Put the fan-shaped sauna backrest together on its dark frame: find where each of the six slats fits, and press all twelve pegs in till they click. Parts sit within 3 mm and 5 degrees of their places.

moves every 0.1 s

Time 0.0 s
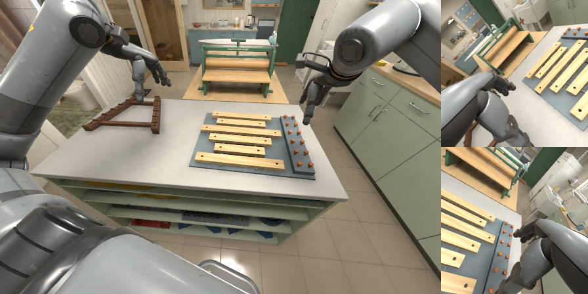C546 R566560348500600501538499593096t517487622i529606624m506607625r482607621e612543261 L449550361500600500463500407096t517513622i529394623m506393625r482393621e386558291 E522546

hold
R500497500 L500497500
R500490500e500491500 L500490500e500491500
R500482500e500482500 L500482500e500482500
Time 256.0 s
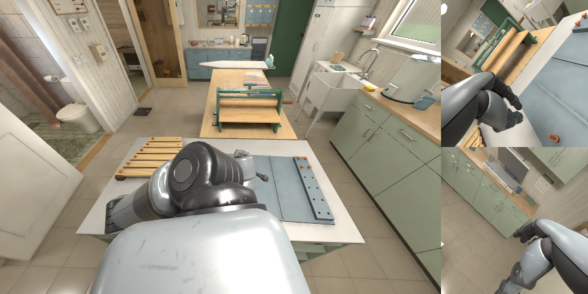C544 R635561227501600500599499511096t517487622i529606623m506607625r482607621e581543145 L522638356489598519475515404000t517463623i524444625m506456575r487460567e438598287 E583545

L493514507495494485500
L492514506495494485500
L492514506495493486500
L493514506494493486500
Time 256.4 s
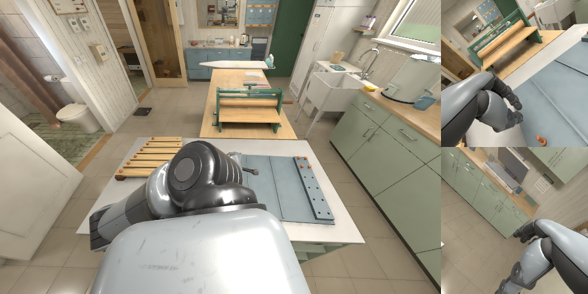C544 R635561227501600500599499511096t517487622i529606623m506607625r482607621e581543145 L519645359510599510488511401000t517463623i524444625m506456575r487460567e437595279 E583545

L492515506494494485500
L492516505495494485500
L492516505495494486500
L492517504495493486500
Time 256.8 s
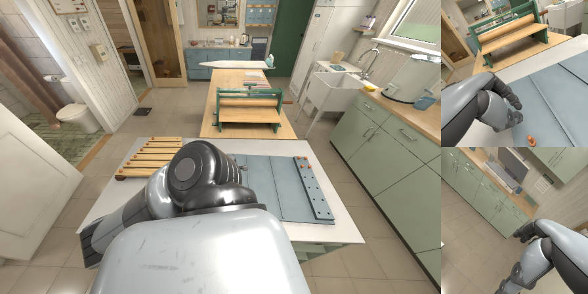C544 R635561227501600500599499511096t517487622i529606623m506607625r482607621e581543145 L517652361531595503499503400000t517463623i524444625m506456575r487460567e437595273 E583545

L492518503495493485500
L492518503494494485500e499497494
L491520502494494486500e496494501
L490522501495493486500e496495501
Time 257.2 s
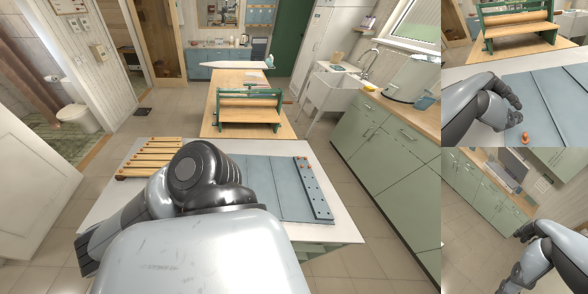C544 R635561227501600500599499511096t517487622i529606623m506607625r482607621e581543145 L514660362552586499509493401000t517463623i524444625m506456575r487460567e437594270 E583545

L490524498495494486500
L490524493496495489500e500499495
L491522488497496493500e501499493
L494516487e502499493
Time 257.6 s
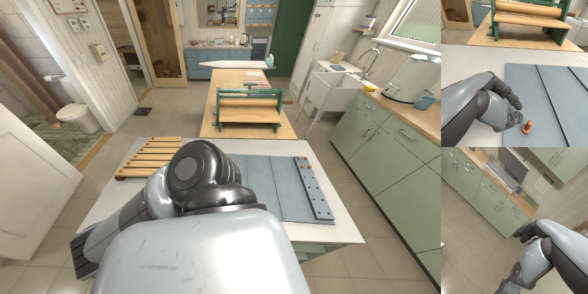C544 R635561227501600500599499511096t517487622i529606623m506607625r482607621e581543145 L510670359565576498515485402000t517463623i524444625m506456575r487460567e437593268 E583545

L497510489500500499500e502499494
L499505494
hold
hold
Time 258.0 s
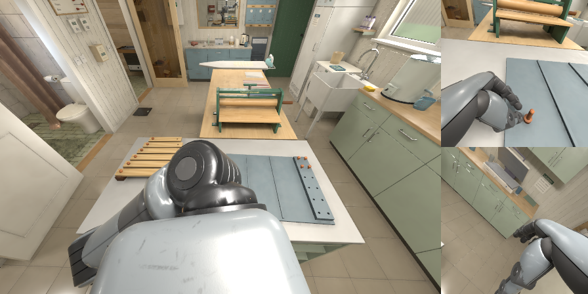C544 R635561227501600500599499511096t517487622i529606623m506607625r482607621e581543145 L509673356566575498515485402000t517463623i524444625m506456575r487460567e437593267 E583545

L504500499
L508499497
L510499497e501503501
L509500499e500502504
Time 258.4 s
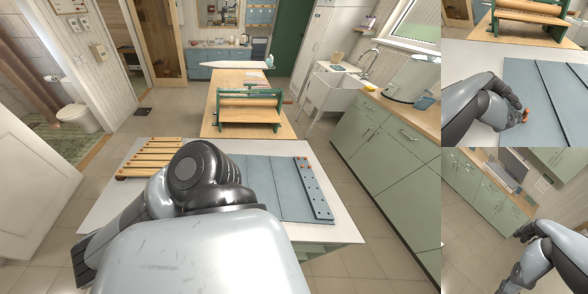C544 R635561227501600500599499511096t517487622i529606623m506607625r482607621e581543145 L512672355566575498515485402000t517463623i524444625m506456575r487460567e438594267 E583545

L507500500e500502504
L506500500e500502503
L506500500e501502503
L507500500e501502503
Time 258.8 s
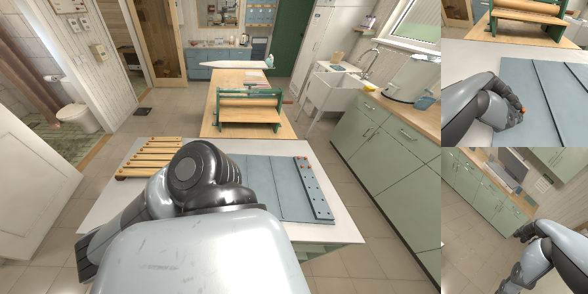C544 R635561227501600500599499511096t517487622i529606623m506607625r482607621e581543145 L515672355566575498515485402000t517463623i524444625m506456575r487460567e438595268 E583545

L507500499e500502503
L506500499e500501503
L505500500e500501503
L504500500t500503500i500497500e500501503
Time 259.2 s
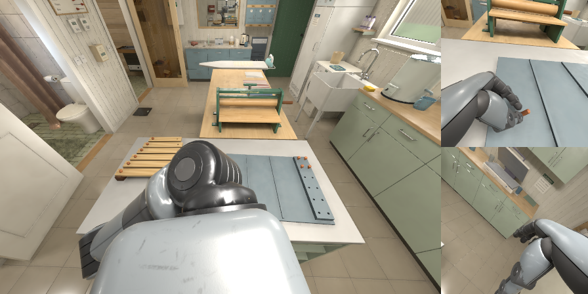C544 R635561227501600500599499511096t517487622i529606623m506607625r482607621e581543145 L518673355566575498515485402000t517463623i524444625m506456575r487460567e438596269 E583545

L503499500t500508500i501492500e499500502
Lt500511500i501489500
hold
L500499500
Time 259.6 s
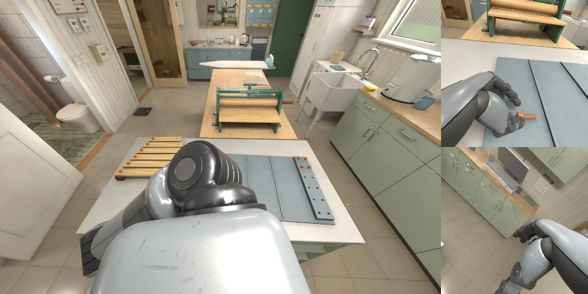C544 R635561227501600500599499511096t517487622i529606623m506607625r482607621e581543145 L519672355566575498515485402011t517473623i525435625m506456575r487460567e438596270 E583545

hold
hold
hold
hold
L501502499500499500500
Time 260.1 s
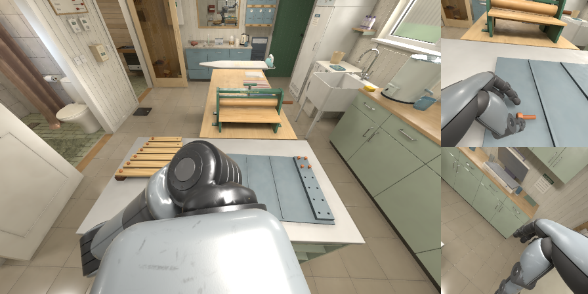C544 R635561227501600500599499511096t517487622i529606623m506607625r482607621e581543145 L519672355566575498515485402013t517474623i525433625m506456575r487460567e438595270 E583545

L502504499
L502505499500499500500e502503501
L502505500500499500500
L502506500500499500500
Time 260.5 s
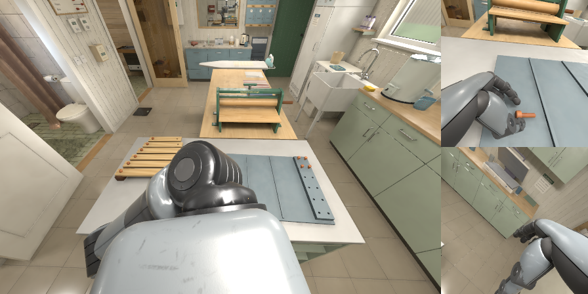C544 R635561227501600500599499511096t517487622i529606623m506607625r482607621e581543145 L520674355566575499516485403013t517474623i525433625m506456575r487460567e440597270 E583545

L502506500500499500500
L501505500500499500500e503503500
L501505500500499500500e501502502
L500505500500499500500
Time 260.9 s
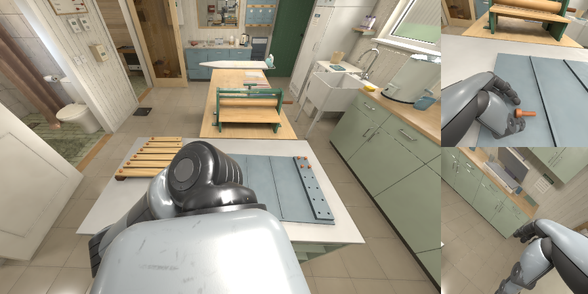C544 R635561227501600500599499511096t517487622i529606623m506607625r482607621e581543145 L520677355566575500518485403013t517474623i525433625m506456575r487460567e441599270 E583545

L500505500
L500505500
hold
hold
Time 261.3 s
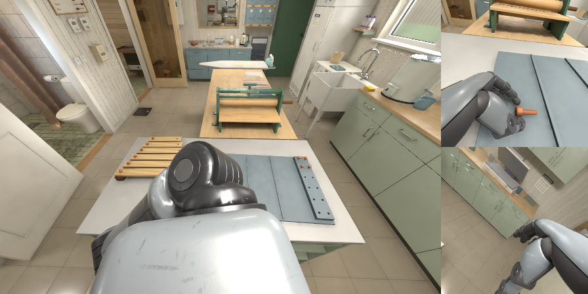C544 R635561227501600500599499511096t517487622i529606623m506607625r482607621e581543145 L520678355566575501518485403013t517474623i525433625m506456575r487460567e442600269 E583545

Lt500499500i500501500
Lt500495500i499505500
hold
Lt500495500i499506500
Lt500496500i499506500
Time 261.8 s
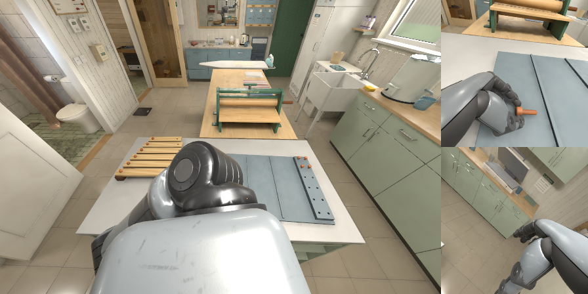C544 R635561227501600500599499511096t517487622i529606623m506607625r482607621e581543145 L520678355566575501518485403006t517469623i525438625m506456575r487460567e442600269 E583545

Lt500496500i499506500
Lt501499500i500503499
Lt501494498i499507497m500500498r500500498
Lt501490496i499510495m500500497r500500497
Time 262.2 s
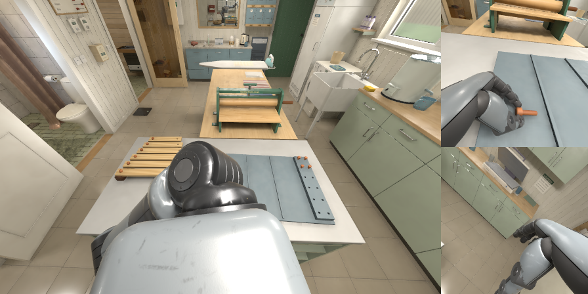C544 R635561227501600500599499511096t517487622i529606623m506607625r482607621e581543145 L520678355566575501518485403004t517469624i525441625m506456574r487459566e442600269 E583545

Lt501488496i499511496
Lt502488497i499511496m500500497r500500497
Lm500500497r500500497
Lm500500497
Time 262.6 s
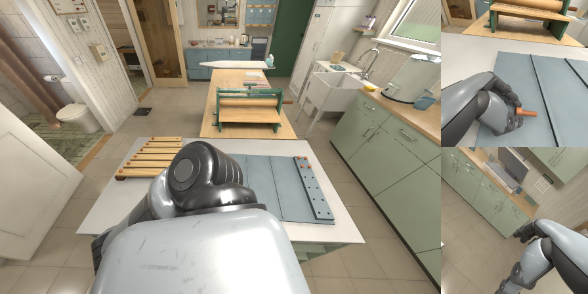C544 R635561227501600500599499511096t517487622i529606623m506607625r482607621e581543145 L520678355566575501518485403003t515468623i525441625m506456570r487459562e442600269 E583545

Lm500500497r500500497
L500499500
L500496500m500500497r500500497e495496504
L500492500e492493506
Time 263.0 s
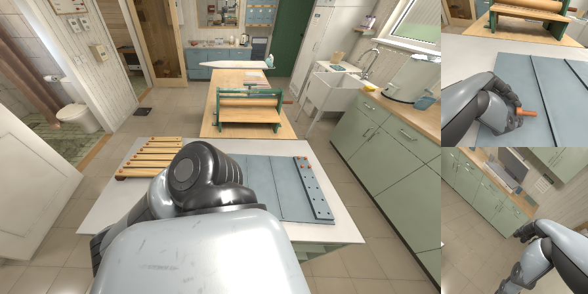C544 R635561227501600500599499511096t517487622i529606623m506607625r482607621e581543145 L520677355566575501518485403003t515468623i525441625m506456567r487459559e441599270 E583545

L499489500m500500497r500499498e491491506
L500488500e492491505
L500488500e493493504
L500491500t504489497m500499498r500499499e495495502
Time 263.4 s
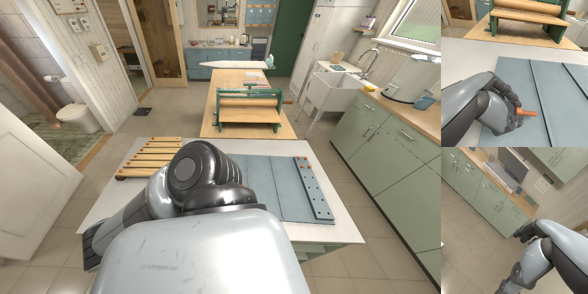C544 R635561227501600500599499511096t517487622i529606623m506607625r482607621e581543145 L520672355566575501518485403003t515468623i525441625m506456565r487458558e438595272 E583545

L500494500
hold
L500499500
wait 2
L499500501
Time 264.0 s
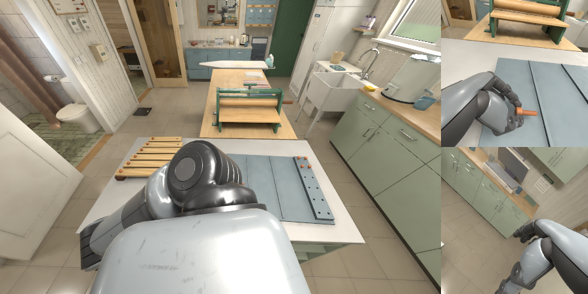C544 R635561227501600500599499511096t517487622i529606623m506607625r482607621e581543145 L520671355566575501518485403003t516468623i525441625m506455563r487458557e437595272 E583545

L494497504500500502500
L488494508500499505500
L481491513500499508500
L476488517500499512500
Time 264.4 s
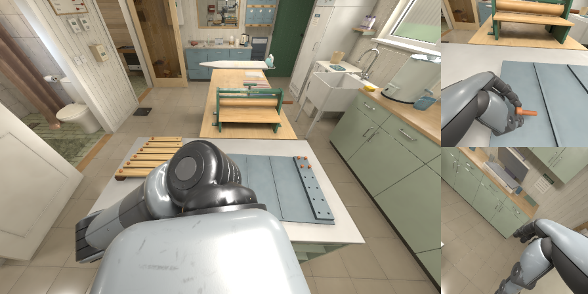C544 R635561227501600500599499511096t517487622i529606623m506607625r482607621e581543145 L515669358560580501520486403003t516468623i525441625m506455563r487458557e434591276 E583545

L473487519500499515500e489484516
L472487519501500517500e495493506
L473488517501500518500e498497505
L474489515500499519500e498497509
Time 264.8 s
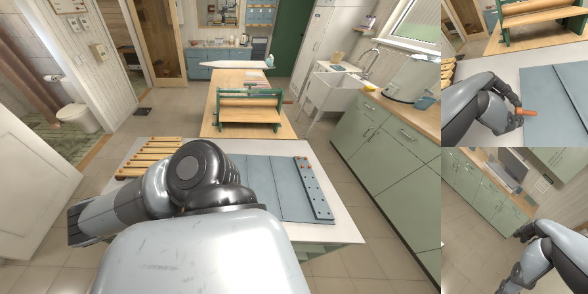C544 R635561227501600500599499511096t517487622i529606623m506607625r482607621e581543145 L502664367539592503524493403003t516468623i525441625m506455563r487458557e430586281 E583545

L475490515500499519500e498497512
L476491515501499518500e501502509
L477492514501499518500e503506507
L477493514501499518500e505509505
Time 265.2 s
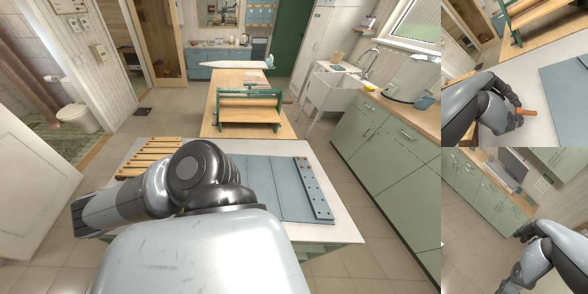C544 R635561227501600500599499511096t517487622i529606623m506607625r482607621e581543145 L490660373512599504526501404003t516468623i525441625m506455563r487458557e430586285 E583545

L477493513501499519500e507511505
L476493512501499519500e508512504
L476495511501499518500e508512505
L475496511501499518500e505507508
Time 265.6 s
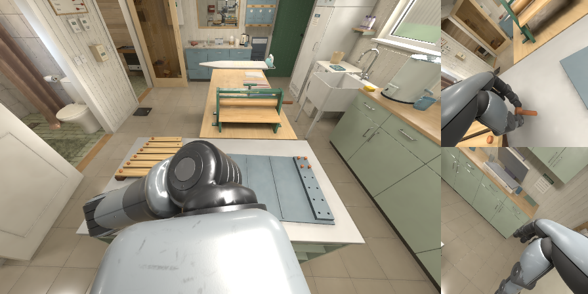C544 R635561227501600500599499511096t517487622i529606623m506607625r482607621e581543145 L479657379484599505526509404003t516468623i525441625m506455563r487458557e433591287 E583545

L474495512501499518500e506508507
L473496511500499518500e507510505
L471498510501498519500e509512501
L469498510501499519500e506508502
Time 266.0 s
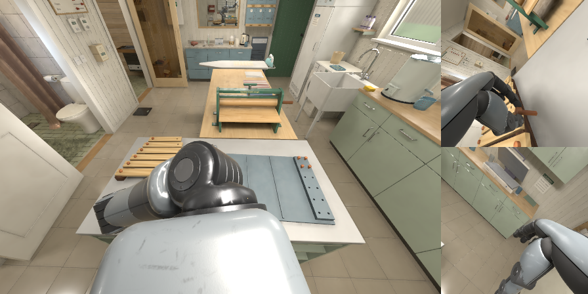C544 R635561227501600500599499511096t517487622i529606623m506607625r482607621e581543145 L466655384458590506524518405003t516468623i525441625m506455563r487458557e436595289 E583545

L465499509501499518500
L463500509501499517500e500501502
L465501507500499514500e503504497
L470502504500499510500
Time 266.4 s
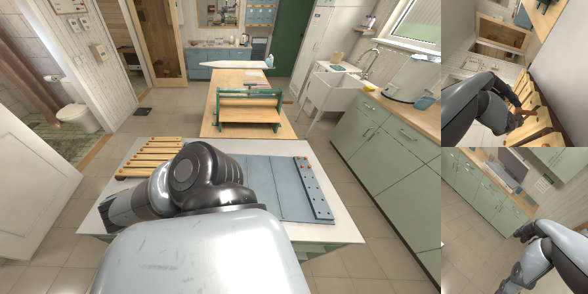C544 R635561227501600500599499511096t517487622i529606623m506607625r482607621e581543145 L449654388437577506520524405003t516468623i525441625m506455563r487458557e437596289 E583545

L477502502501500506500
L484501501
L492501500
L498500500
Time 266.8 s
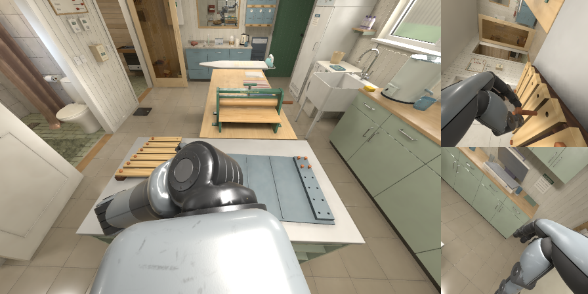C544 R635561227501600500599499511096t517487622i529606623m506607625r482607621e581543145 L442655389433574506519526405003t516468623i525441625m506455563r487458557e436595288 E583545

hold
hold
hold
L501502500
L501505499
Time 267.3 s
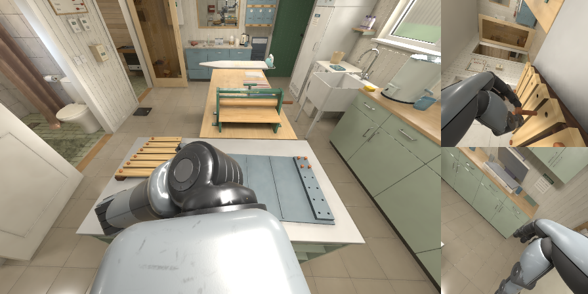C544 R635561227501600500599499511096t517487622i529606623m506607625r482607621e581543145 L442655389433574507519526405003t516468623i525441625m506455563r487458557e436595288 E583545

L501506499
L501506499
L501506500
L500505500
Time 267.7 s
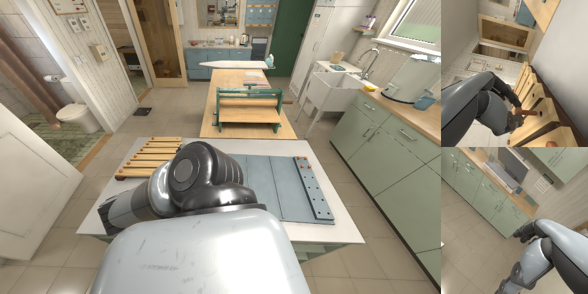C544 R635561227501600500599499511096t517487622i529606623m506607625r482607621e581543145 L442658388433574506519526405003t516468623i525441625m506455563r487458557e437596289 E583545

L500505500
L500504500
L500503500
L500503500
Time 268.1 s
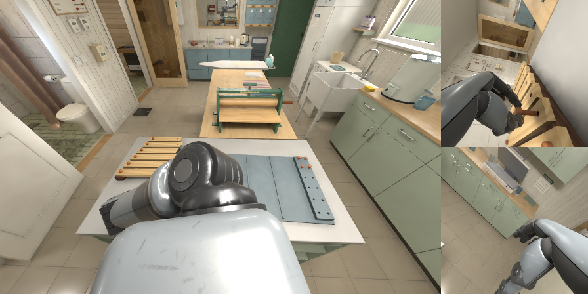C544 R635561227501600500599499511096t517487622i529606623m506607625r482607621e581543145 L442660388433574507519526405003t516468623i525441625m506455563r487458557e438597289 E583545

L500503500
L500503500
L500504500
L500505500
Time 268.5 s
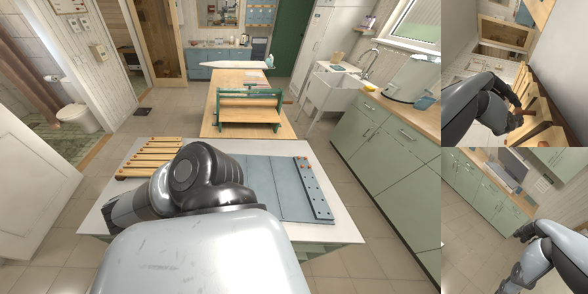C544 R635561227501600500599499511096t517487622i529606623m506607625r482607621e581543145 L442661388433574506519526405003t516468623i525441625m506455563r487458557e438598289 E583545

L500506500
L500506500
L500505500
L500505500
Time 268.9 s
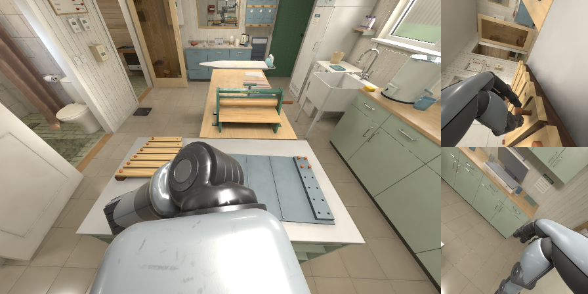C544 R635561227501600500599499511096t517487622i529606623m506607625r482607621e581543145 L442663388432573507519526405003t516468623i525441625m506455563r487458557e439599289 E583545

L500505499
L500500500
hold
hold
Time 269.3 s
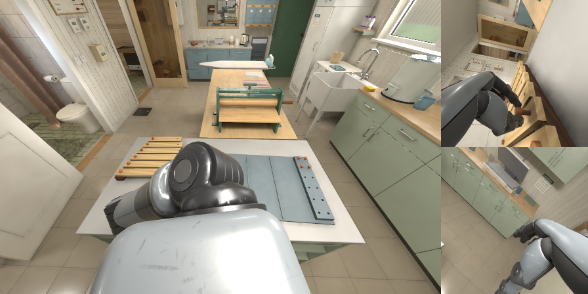C544 R635561227501600500599499511096t517487622i529606623m506607625r482607621e581543145 L442664388433574507519526405003t516468623i525441625m506455563r487458557e439599289 E583545

hold
hold
hold
Li499510497
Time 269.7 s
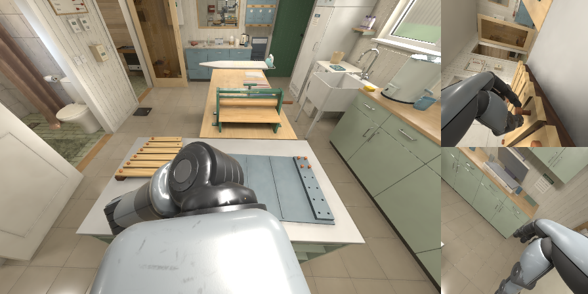C544 R635561227501600500599499511096t517487622i529606623m506607625r482607621e581543145 L442664388433574507519526405003t516468623i525441625m506455563r487458557e439599289 E583545

Lt501495499i499504499
Lt500501500i500500499
Li500499500
Lt500502500i500499500
Lt500502500i500498500
Lt500504500i500496500
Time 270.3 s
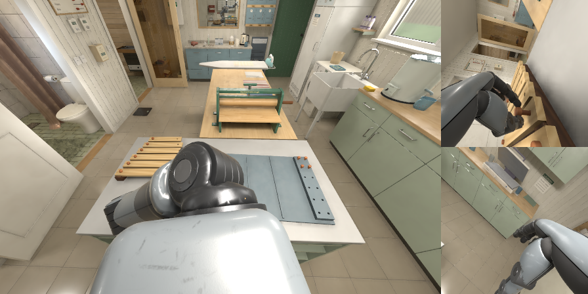C544 R635561227501600500599499511096t517487622i529606623m506607625r482607621e581543145 L442664388433574506519526405007t516470623i525438625m506455563r487458557e439599289 E583545

Lt501504500i501495500m500501505r500501504
Lm500500506r500501505
Lm500500506r500501505
Lm500500506r500501505
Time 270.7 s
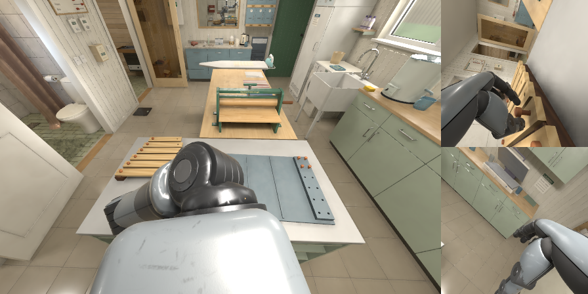C544 R635561227501600500599499511096t517487622i529606623m506607625r482607621e581543145 L442664388433574506519526405013t517474623i525434625m506456569r487459561e439599289 E583545

L501497499m500500505r500501505
L502493499m500500505
L504488500
L506484499
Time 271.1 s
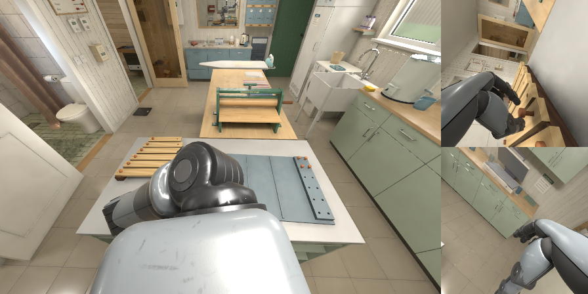C544 R635561227501600500599499511096t517487622i529606623m506607625r482607621e581543145 L443661388433574507519526405013t517474623i525434625m506456574r487460566e439598289 E583545

L507482499
L508483499
L505488499
L502495500
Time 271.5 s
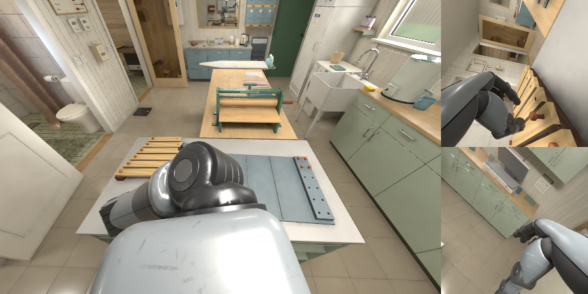C544 R635561227501600500599499511096t517487622i529606623m506607625r482607621e581543145 L446654388433574507519526405013t517474623i525433625m506456575r487460566e438597288 E583545

hold
hold
hold
Lt500502501i500497501m500500502
Lt500512502i501485502m500498515
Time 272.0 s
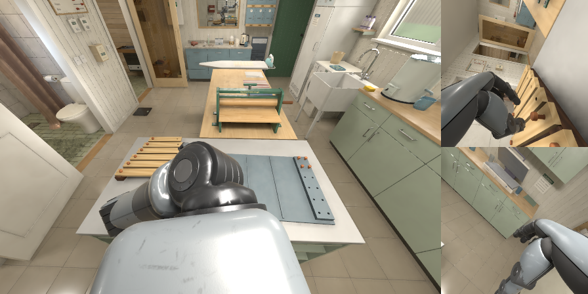C544 R635561227501600500599499511096t517487622i529606623m506607625r482607621e581543145 L447654388433574507519526405015t517475624i525432626m506456576r487460566e438597288 E583545

Lt500525502i502473502m500484536
Lt500532499i503470499m500453546
Lt500528496i502475496m500441533
Lm500457513
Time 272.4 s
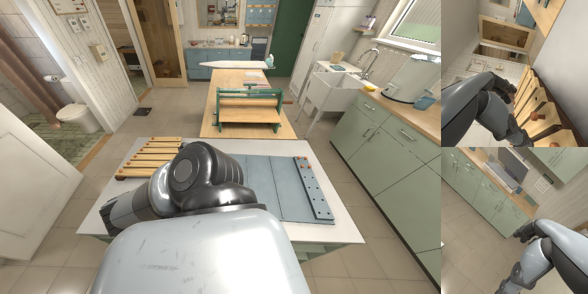C544 R635561227501600500599499511096t517487622i529606623m506607625r482607621e581543145 L447654388433574507519526405089t516508623i529398625m506408625r487460566e438597288 E583545

Lm500476501
hold
hold
Li500499500
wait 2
